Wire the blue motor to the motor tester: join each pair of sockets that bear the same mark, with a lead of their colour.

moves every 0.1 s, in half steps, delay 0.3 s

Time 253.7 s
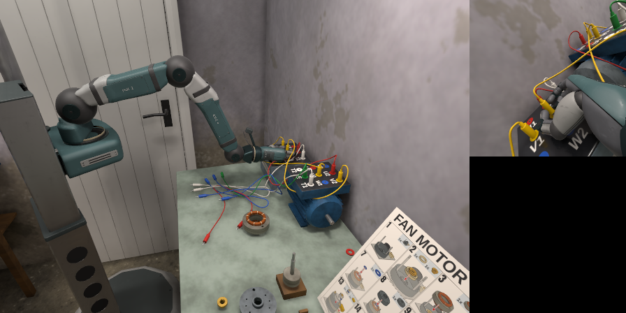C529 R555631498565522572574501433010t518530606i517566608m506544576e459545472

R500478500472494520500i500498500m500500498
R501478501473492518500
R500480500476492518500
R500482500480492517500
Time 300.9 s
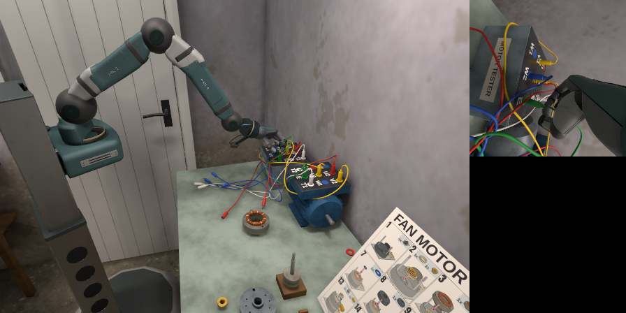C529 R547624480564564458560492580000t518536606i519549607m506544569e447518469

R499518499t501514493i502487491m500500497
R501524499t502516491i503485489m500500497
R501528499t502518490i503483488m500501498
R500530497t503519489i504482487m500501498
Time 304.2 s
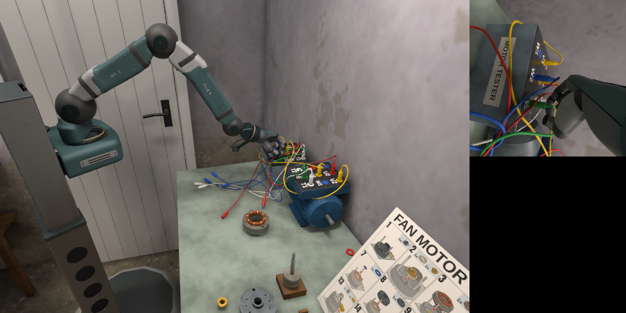C529 R548628480565564459560490579000t513542603i520548605m506545562e450522469

R504504501500500500500
hold
Ri505480483
Rt509521485
hold
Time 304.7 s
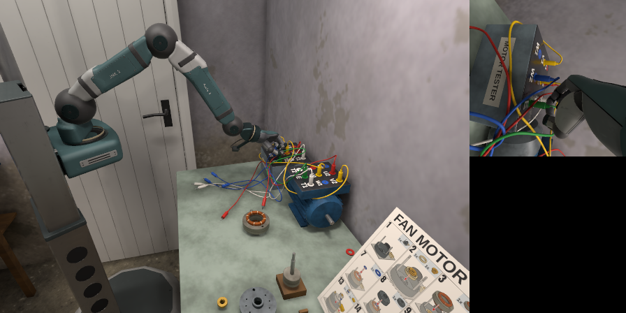C529 R549628481564565459561490579000t513541604i520546605m506545562e449522469

hold
R500500500500500500500
Rt509521486
R500502500
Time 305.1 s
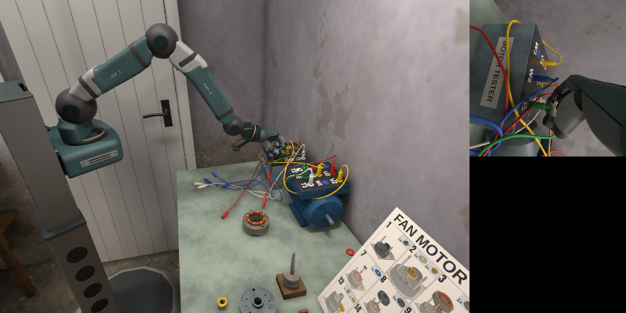C529 R549628481565564459560489579000t512542604i520546605m506545562e449522469

hold
R500500500
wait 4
R496510496499500501500t508518488i504485487m500500501
R489528492497500503500t507508495i501497495m500499505
R487536490496500504500t505494503i498513502m500499509
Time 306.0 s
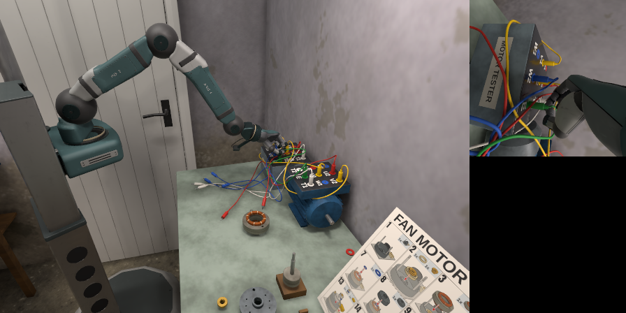C529 R549628481565564459560489579000t512542604i520545605m506545562e449522469

R487534493t504488503i497518503m500499506
Rt504487504i497516503m500500503
R493514499t505490502m500500503
Rt502497500i500502500m500500504
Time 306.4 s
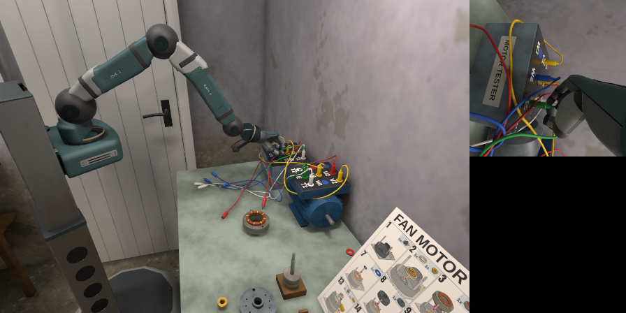C529 R548631479564564458560491579000t514537606i519557606m506543569e450524469

Rm500500505
Rt499502499i500498500m500500505
Rm500501506
R499510499t500501500m500501506
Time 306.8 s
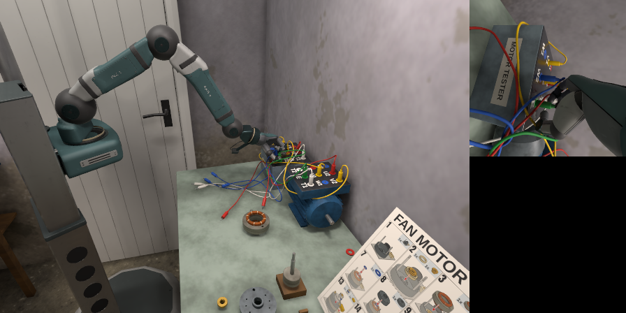C529 R547631480564565458560491579010t518529607i518565608m506544571e450523469

R497500500m500501507
R490482504497498500500m500500506
R476460513497496500500
R459454518501496501500
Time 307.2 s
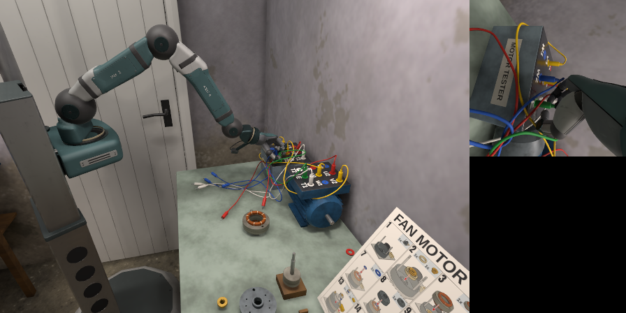C529 R547630480564565458560491579009t517530606i518564608m506544574e450523469

R439466521508500506500m500500497
R431492519517506511500
R431518513523510517500m500500497
R432534509524514521500m500500498
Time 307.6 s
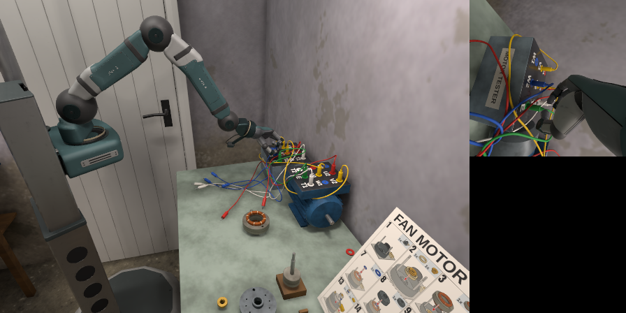C529 R538623484563567461559491580008t518531606i518564608m506544578e443513470

R432538509524516521500
R432540509524516521500
R431542507524516521500
R432540506521518521500
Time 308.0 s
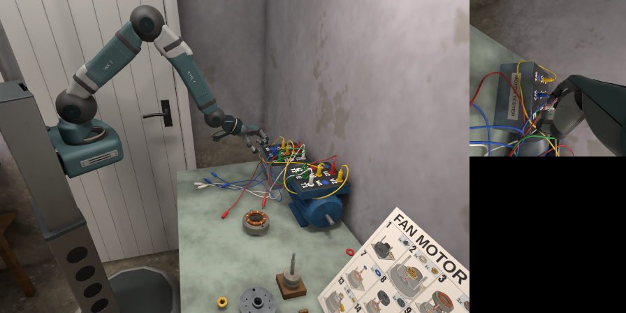C529 R525628486552579467567487573008t518531606i518564608m506544575e440510471

R432540506521518521500
R431540507521520521500
R429542509521520521500
R432542509521520521500
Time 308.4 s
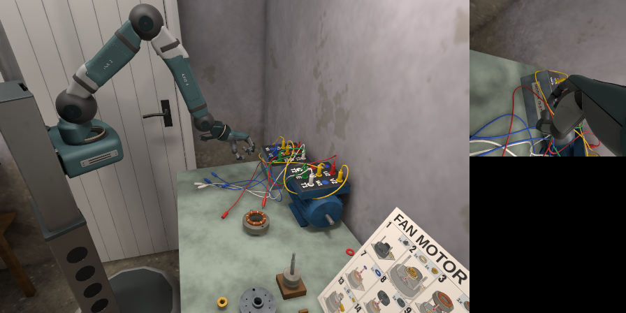C529 R510636488536590476577486562008t518531606i518564608m506544574e439510472

R431542507518520521500
R431542507518520521500
R429544509518522521500
R436540507516520518500
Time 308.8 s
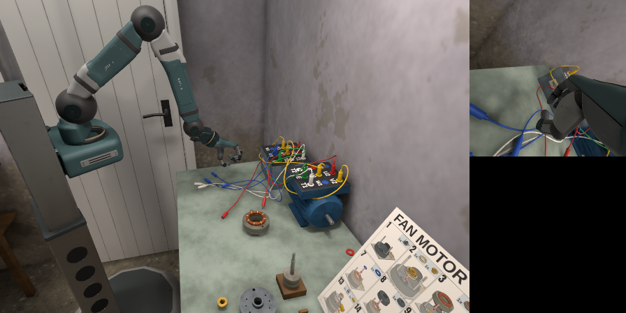C529 R494646490518597487587490547008t518531606i518564608m506544574e440511475

R451530507511516514500
R467520504507510510500
hold
hold
